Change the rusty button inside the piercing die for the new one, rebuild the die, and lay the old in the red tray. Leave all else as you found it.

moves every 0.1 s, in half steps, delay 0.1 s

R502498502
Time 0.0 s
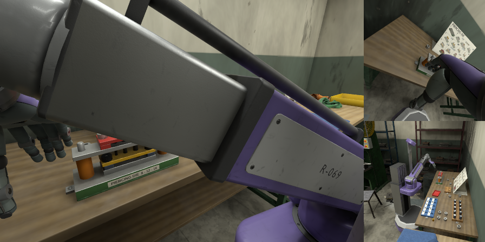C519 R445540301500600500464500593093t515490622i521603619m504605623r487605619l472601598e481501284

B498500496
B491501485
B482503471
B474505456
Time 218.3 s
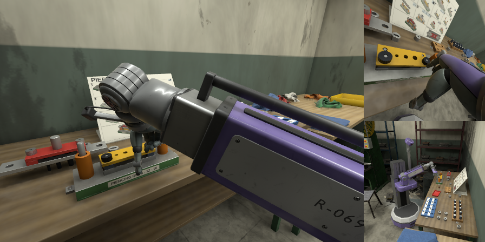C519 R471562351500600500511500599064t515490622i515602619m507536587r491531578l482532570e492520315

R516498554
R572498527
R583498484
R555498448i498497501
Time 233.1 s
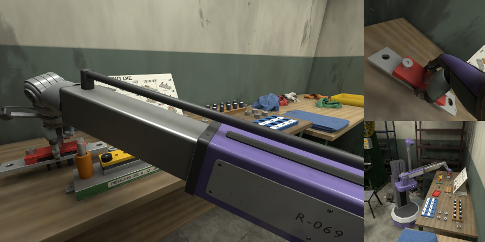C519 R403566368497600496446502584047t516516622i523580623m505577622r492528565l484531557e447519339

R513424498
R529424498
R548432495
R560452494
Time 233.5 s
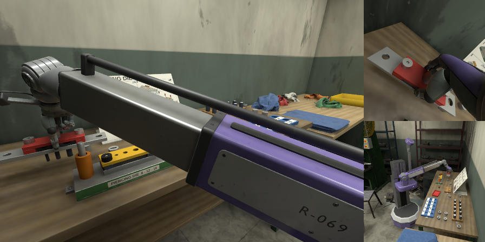C519 R407556368497600496446502584047t516516622i523580623m505577622r492528565l484531557e451511338

R562456494
R562458494
R563456492
R561458492
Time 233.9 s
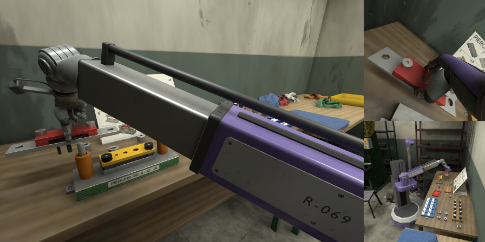C519 R419551367497600496446501584047t516516622i523580623m505577622r492528565l484531557e462507337

R563456492
R562456494
R562456494
R562456494500498500500
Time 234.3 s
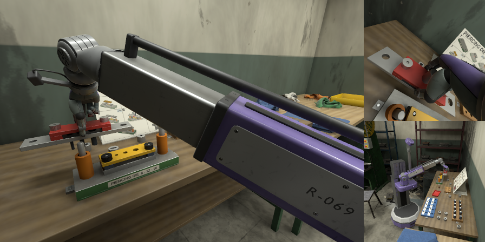C519 R430546366497600496446501584047t516516622i523580623m505577622r492528565l484531557e473504335

R563456492
R565456493
R563456492
R560456494
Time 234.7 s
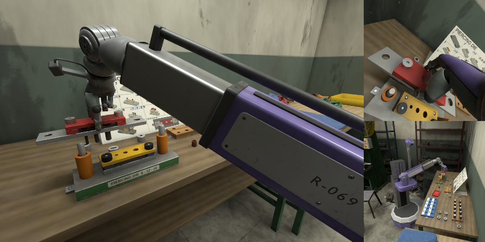C519 R442541365496600496445501584047t516516622i523580623m505577622r492528565l484531557e485500334

R562456494
R562460494
R561466492
R548486493
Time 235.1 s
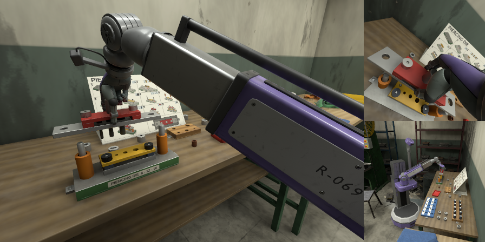C519 R454537364496600496445501584047t516516622i523580623m505577622r492528565l484531557e496497332

R533504497
R516504499
R507492497
hold
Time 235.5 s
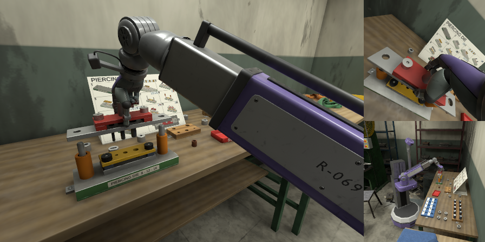C519 R460540364496600496445501584047t516516622i523580623m505577622r492528565l484531557e500500332

hold
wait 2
R502482498
R502484498
hold
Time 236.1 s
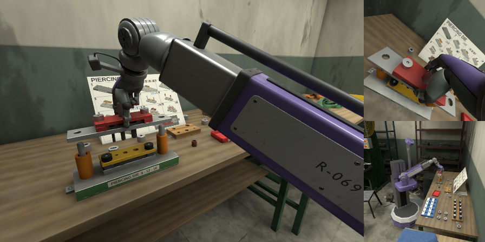C519 R460540363497600496445502584047t516516622i523580623m505577622r492528565l484531557e499501332

hold
hold
R504490499502496502500
R504498499501494504500
R504502499501494504500
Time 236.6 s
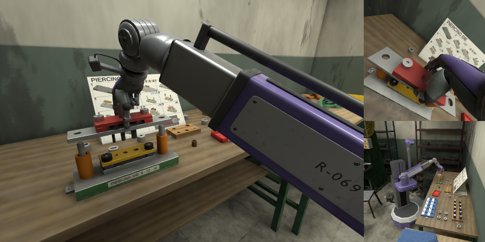C519 R460541363496600496444501583047t516516622i523580623m505577622r492528565l484531557e501503332

R504498499
R504496499
R502496498
R502502498
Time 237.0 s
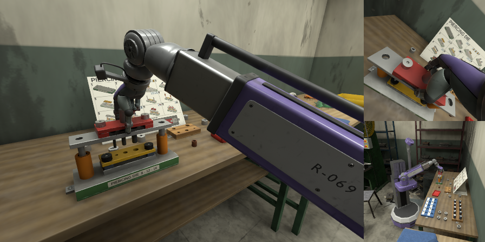C519 R460545364494600496442500582047t516516622i523580623m505577622r492528565l484531557e502506332

R502506498
R504506499
R502502498
R502498498
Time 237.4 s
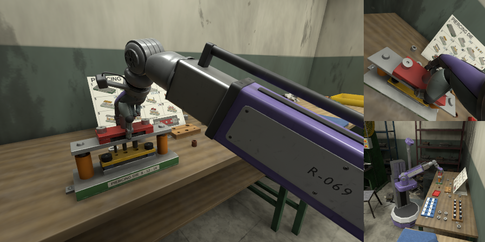C519 R460550364494600496442500582047t516516622i523580623m505577622r492528565l484531557e502510332

R502498498
R503496496
R502494498
R502490498
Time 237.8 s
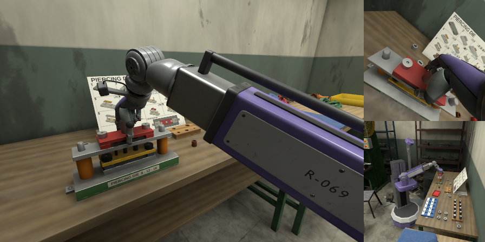C519 R460553363494600496442500582047t516516622i523580623m505577622r492528565l484531557e502512332

hold
hold
R502504498t502533489i499485498m500484495r500500499l500499500
Rt500500501i500501500m500501500r500500501l501500500
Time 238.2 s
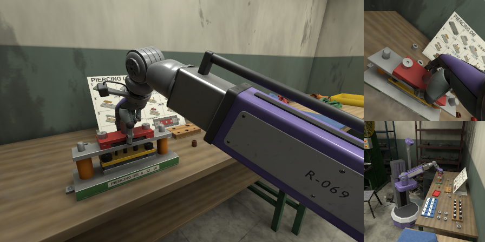C519 R460553364494600497442499582047t516516622i523580623m505576622r492528565l484531557e502512332

Rt500499500r499500500l500500501
Rr500500499l500501500
R502504498t500500499i500499500m500499500r500500499
Ri500500501m500501500
Rt500497499i500504500m500504500r500500501l500500501
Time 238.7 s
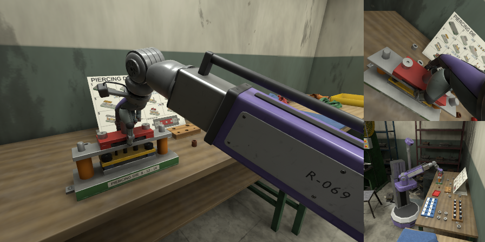C519 R460553364494600497442499582053t516513622i523583623m505579622r492528565l483532556e502512332

Rt500493500i500509499m500509500r500500504l500500507
Rt499489500i501513497m501513500r499502509l499500506
Rt499491500i501513497m501512500l499500507
Ri501507498r500502505l500499506
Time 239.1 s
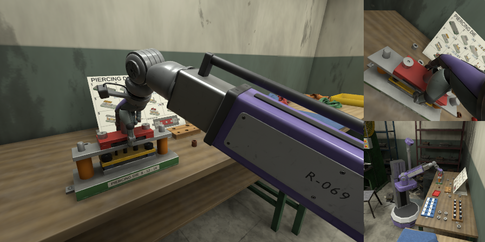C519 R460553363494600497442500582073t516504622i523595622m506591623r492529572l483531562e502513332

Rt500499500i500501499m500501500r500501504l500501508
Ri500498500r500501503l500501502
Rt500501500i500498501m500498500l500501502
R502484498i500498501l500501502
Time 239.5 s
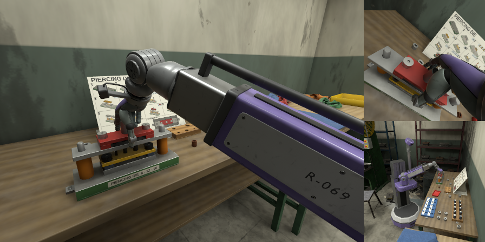C519 R460553363494600497442500582079t515502622i524598621m506594622r492531577l482532568e502513332

R502460498i500497501
R507436504i500497501
R520418514
R542432533500500498500i500498500l500500501
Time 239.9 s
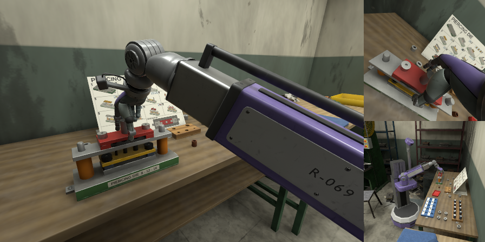C519 R460545364494600497442500582076t515502622i524594622m506593622r491531578l482532570e502504333

R569466553i500498500
R587500565501502496500
R594516570
R595522572503502496500
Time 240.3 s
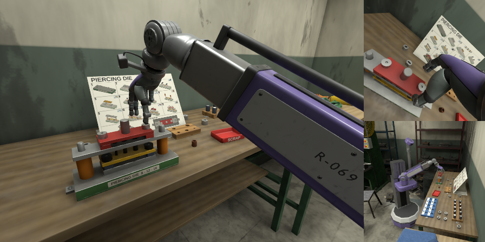C519 R474540374496600497443500582075t515502622i524592622m506593622r491531578l482532570e514502342

R595522572
R594522570503502496500
R594524570503502496500
R594528570503502496500
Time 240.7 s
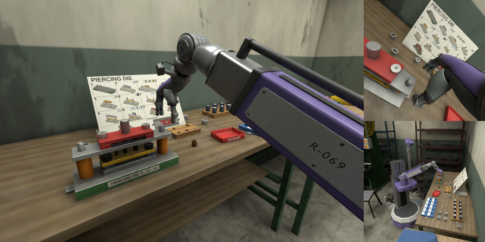C519 R492544388497600498444500583075t515502622i524592622m506593622r491531578l482532570e529506352

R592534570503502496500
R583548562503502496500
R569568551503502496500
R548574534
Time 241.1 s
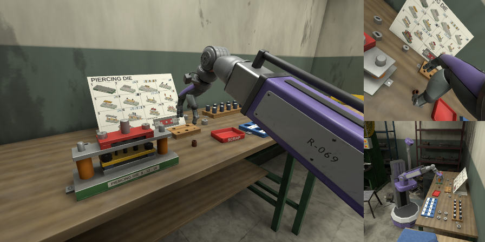C519 R509553401499600499444500583075t515502622i524592622m506593622r491531578l482532570e541514361

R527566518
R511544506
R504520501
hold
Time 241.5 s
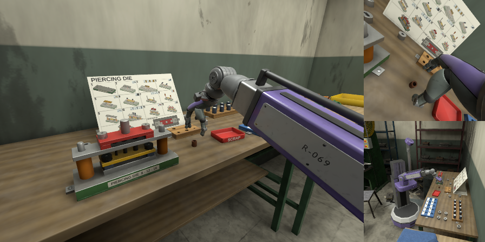C519 R514565405500600500445500583075t515502622i524592622m506593622r491531578l482532570e544522363

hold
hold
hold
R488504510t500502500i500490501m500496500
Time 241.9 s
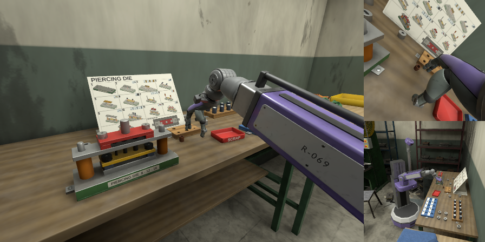C519 R514565405500600500445500583075t515502622i524592622m506593622r491531578l482532570e544522363

R475510523t500506500i500487501m500493500
R467516532t500509500i500485500m500490500
R467514532t500511500i500488500m500490500
R465514530t500509500i500495500m500489500
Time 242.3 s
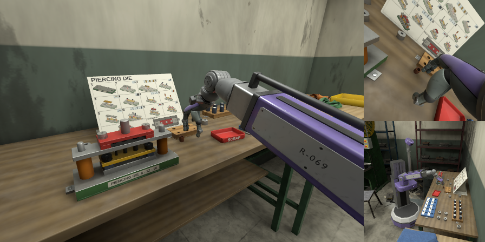C519 R509567409500600500445500583057t515509622i524577623m506584623r491531578l482532570e538524368

R468514528t500507500i500496500m500489500
R472518527t500506500m500496500
R479518522t500507500m500496500
R487520514t500502499i500498500m500497499
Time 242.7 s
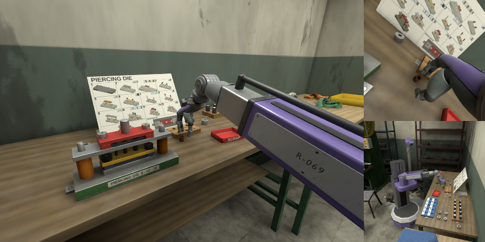C519 R503571415500600500445500583039t515519622i524572623m506574623r491531578l482532570e533527373

R493520505t502522493i499486498m500485496r500499496l501500498
R498516502t499500500i500500501m500499500r499500500l500500501
R500514498t500502500i500501500m500500501r499500500l500500501
R502514498t499492503i501507501m500507502r500500501
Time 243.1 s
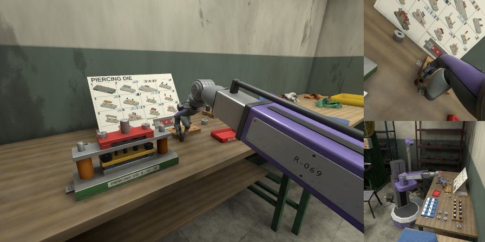C519 R501574417500600500445500583022t516529620i523565623m506566621r491531577l482532569e532530374

R502516500i501507500m500506502
Ri501507500m500508502
Ri501508501m500510504
Ri501509501m500512504
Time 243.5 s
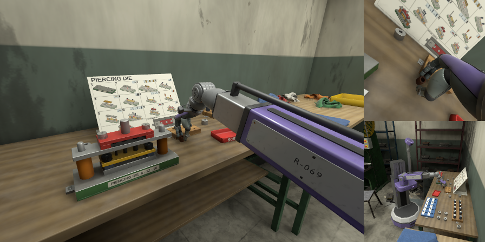C519 R501576416500600500445500583026t515524622i523566622m506564620r491531578l482532570e532531374

Ri501510501m501513504
R499506504i501511501m501515504
Rt500504500i500503501m500503502
Rt500506500i500498501m500499502
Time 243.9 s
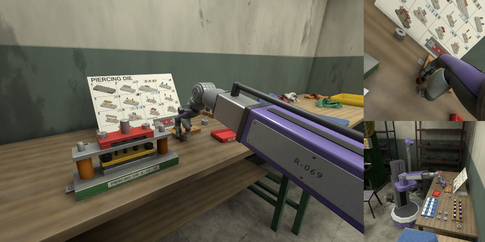C519 R501576416500600501445499583027t515524622i523567622m506565621r491531578l482532570e532531373

Ri500499501
Rt500505500i500498500m500499501
Rt500501500m500503501
Rt500506498i500498499m500501500r500500498l501500500
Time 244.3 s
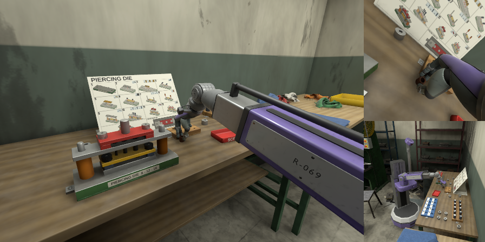C519 R501577416500600500445500583017t515530622i523564623m506560621r491531578l482532570e532531374

Rt501511496i500496499m500499500r500499496l501500497
Rt501514495i499494499m500497499l502499496
Rt501511496r500499496l502499496
Ri499492499m500496499r500499496l502500496
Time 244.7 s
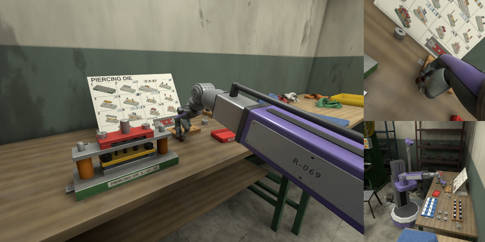C519 R501577417500600500445500583012t515534621i523563623m506559621r491530575l483531566e532531374

R502490498t502510497r500499496l501499496
R502474498i499491498r500499496l501499496
R510450500t502509498i499492498r500499496l500499496
R524428503t501507499i499494499m500499500r500499496
